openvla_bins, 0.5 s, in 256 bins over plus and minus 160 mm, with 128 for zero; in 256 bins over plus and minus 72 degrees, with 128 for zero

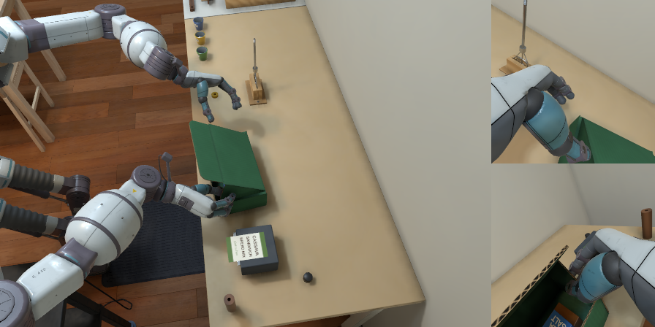R -56 98 1091, 68 -10 73, 59 67 -46, 0, tips 21 48 153, 30 70 155, 6 67 153. L -74 -181 1207, 46 88 15, -72 46 -51, 96, tips 21 0 153, 30 -116 155, 6 -116 155. Base. Camera 1079, -3 -55 -84

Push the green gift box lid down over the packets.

128 128 128 128 128 128 0 129 128 128 128 128 128 128 127 127 167 145 113 122 131 159 205 128 128 128 128 128 128 128 128 128 128 128 128
